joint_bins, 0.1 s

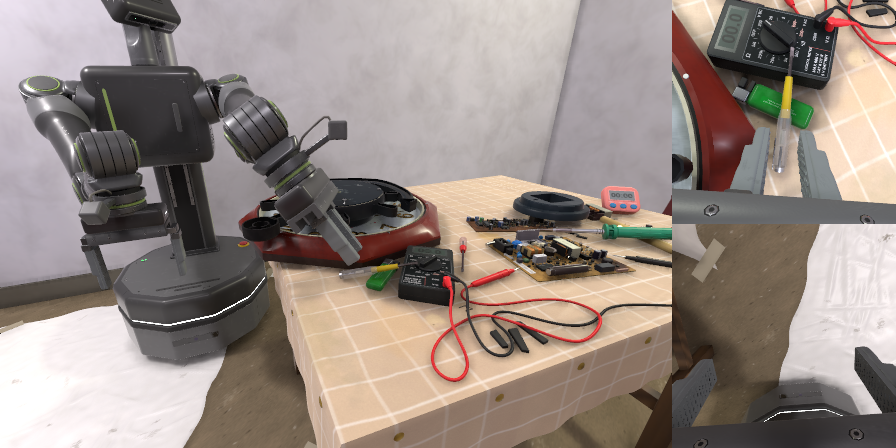R joints 55 -18 62 -6 -115 24, 598 25 529, 0 0 -100, 0 -100 0, 110. L joints 70 13 31 -18 -85 -117, 782 346 600, 28 52 -81, 88 -48 -1, 22. Torso joints 323. Camera 1150 207 795, -89 28 -36, 32 95 -3

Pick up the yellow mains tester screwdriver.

128 128 128 128 128 128 255 125 126 129 123 131 129 44 128
